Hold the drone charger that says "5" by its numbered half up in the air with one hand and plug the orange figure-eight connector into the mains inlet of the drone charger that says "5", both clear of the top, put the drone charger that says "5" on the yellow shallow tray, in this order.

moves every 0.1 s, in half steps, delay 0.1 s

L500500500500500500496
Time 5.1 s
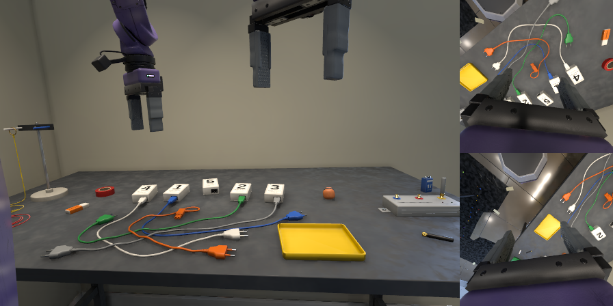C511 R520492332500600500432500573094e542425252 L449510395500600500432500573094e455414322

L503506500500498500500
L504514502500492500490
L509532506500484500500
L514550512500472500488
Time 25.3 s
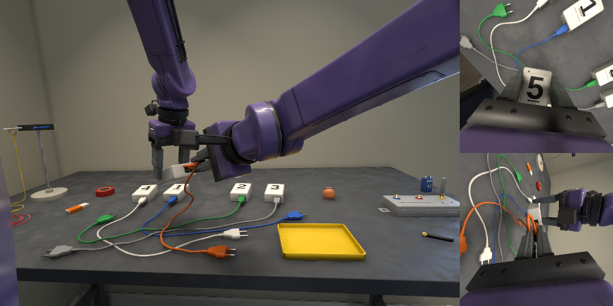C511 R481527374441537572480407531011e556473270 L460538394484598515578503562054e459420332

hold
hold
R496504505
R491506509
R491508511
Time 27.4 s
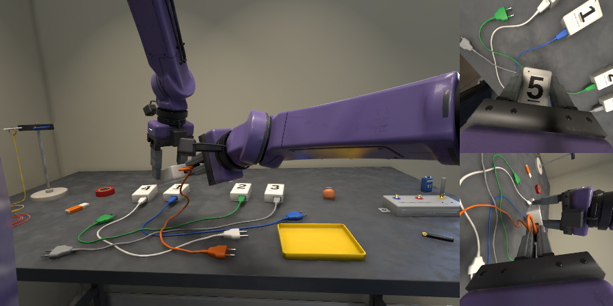C511 R477531380438535570481406530011e553497270 L459538396482597516577503564055e460421333

R476500507504508499500
R483500510500496500500
R494504512498488504500
R495504511501496504500
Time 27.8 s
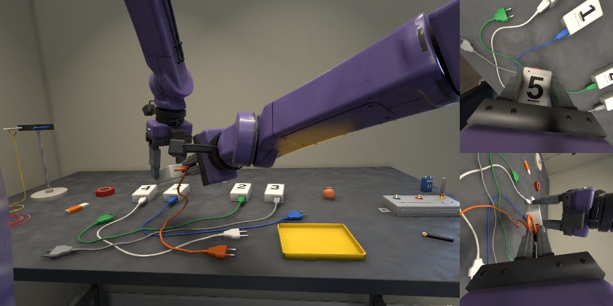C511 R475530380440536572480407530011e552482274 L458538395483597516578503563055e459420333

R482502503504506502500e476444522
R478500504e475422530
R480500510502498499500e488516504
R488504514500488503500e493622480
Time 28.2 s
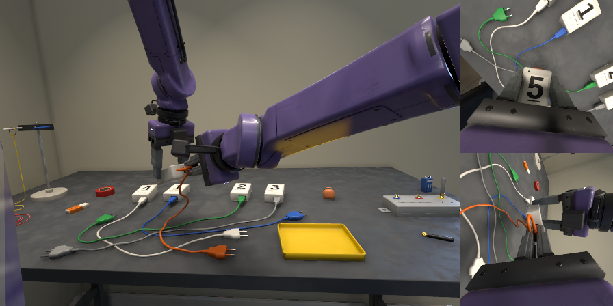C511 R476530380441535573482406530011e552482274 L459538395483597516578503562055e460420333

R498506514500494503500e495592486
R486500505503502505500e485484513
R481500504504512499500e471392535
R479500508502504499500e484462519
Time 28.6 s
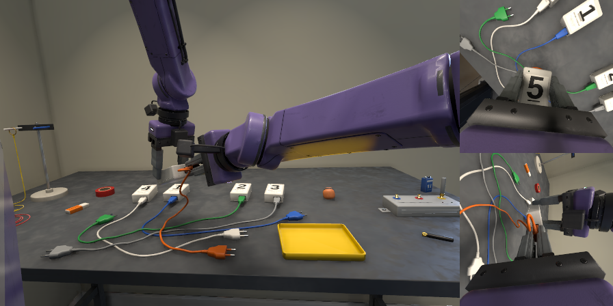C511 R476531380439534571482406530011e553492272 L460538396482597516578504563055e460421333

R485504513498492501500e490578490
R493506515500492503500
R490504510502502503500
R484502504506512501500
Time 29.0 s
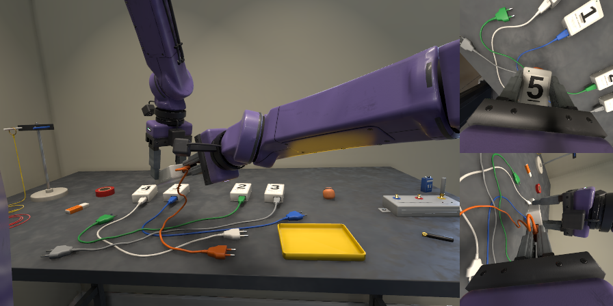C511 R476531381438535570480407530011e552491272 L459538396483597516577503564055e460421333

R465498503503504500500
R478500511500496500500
R492504516498488504500
hold
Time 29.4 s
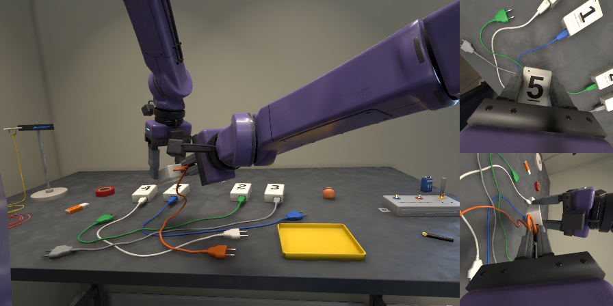C511 R474530381440536572480407530011e551483274 L458538396483597516578503563055e460420333

R499506508503500505500
R472498503504506502500e481430531
R472500505505512497500e470370544
R474500509503506498500
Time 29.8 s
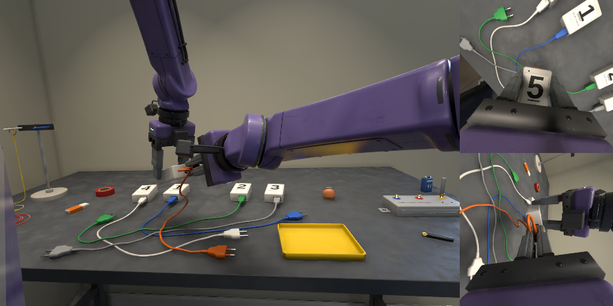C511 R476531380439534572482406530011e552493272 L459538396482597516578504563055e461421333

R488504511502498499500
R500506507500496503500
R507502503500498503500
R504500495498500501500
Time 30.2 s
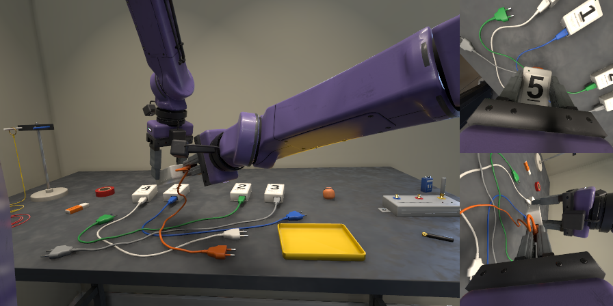C511 R476531380440535572481406530011e552486274 L459538395483597516577503564054e460421333

R501496492
R502496489499500498500
R506496488499500498500
R507498490
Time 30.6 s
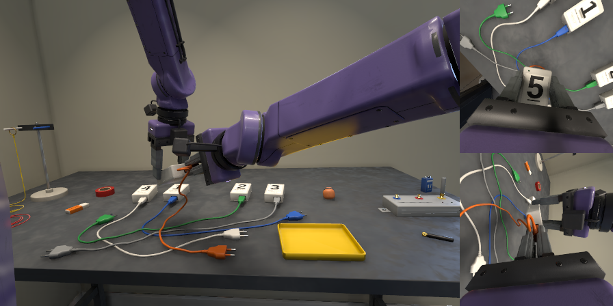C511 R476530379441536572480407530011e553484273 L460538394484598515578503563054e460420332

hold
hold
hold
R503500493497500500513
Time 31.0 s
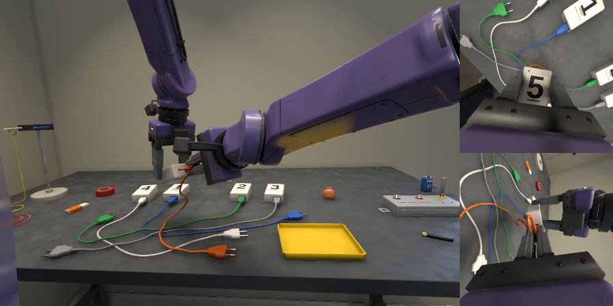C511 R477530379441536572480407531011e553482273 L461538394484598515578503563054e459420332

hold
R502498496
hold
R502498499
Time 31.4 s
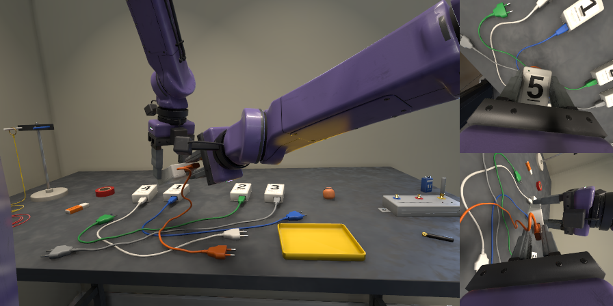C511 R477530378441537572480407532024e553481273 L460538394484598515578503562054e459420333

R506496491
R513490481
R526480464
R537474452
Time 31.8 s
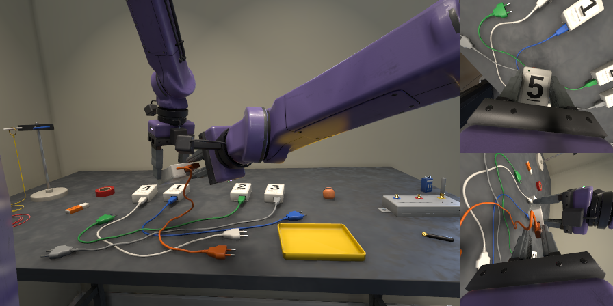C511 R479529376441537572480407532024e554479272 L460538394484598515578503562054e459420333

R532478459 Le486496508
Le465492520
R504496492 Le445488530
Le434490535
